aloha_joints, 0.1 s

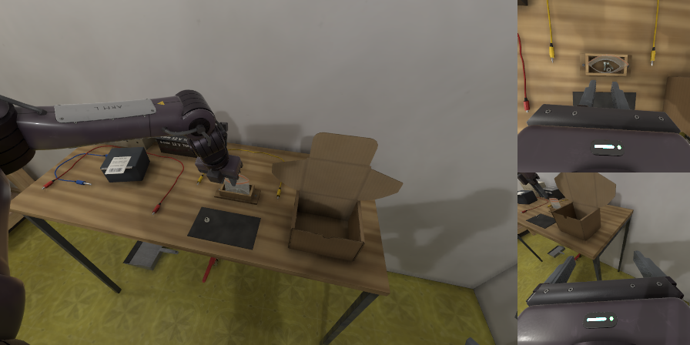R joints -5 122 -84 130 62 23 -112, 317 -363 144, 79 49 -38, 54 -84 5, 110. L joints 103 45 -111 96 -63 -6 -43, 583 217 114, 33 -3 -94, -6 -100 2, 28. Torso joints 741. Base. Head 13 44. Camera 134 18 616, 70 16 -70, 22 -97 0
[1.790, 0.792, -1.933, 1.670, -1.106, -0.104, -0.757, 0.26, -0.085, 2.138, -1.464, 2.265, 1.074, 0.396, -1.955, 1.00, 0.741, 0.000, 0.000, 0.000, 0.225, 0.769]

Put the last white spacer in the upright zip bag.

[1.755, 0.962, -1.963, 1.876, -0.953, -0.308, -0.807, 0.26, -0.085, 2.137, -1.463, 2.265, 1.073, 0.395, -1.955, 1.00, 0.741, 0.000, 0.000, 0.000, 0.225, 0.769]
